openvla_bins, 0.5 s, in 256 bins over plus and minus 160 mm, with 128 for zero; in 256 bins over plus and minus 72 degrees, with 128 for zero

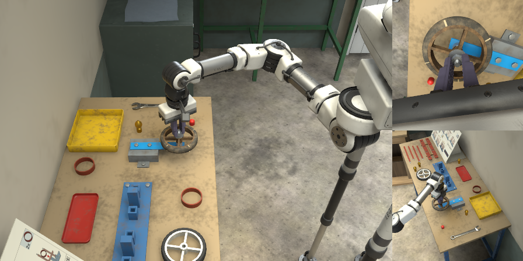R -58 2 1304, 0 71 70, -85 36 -37, 16. Base. Camera 1013, 0 -72 -69

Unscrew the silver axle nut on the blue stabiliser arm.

128 128 128 128 55 57 0 128 128 128
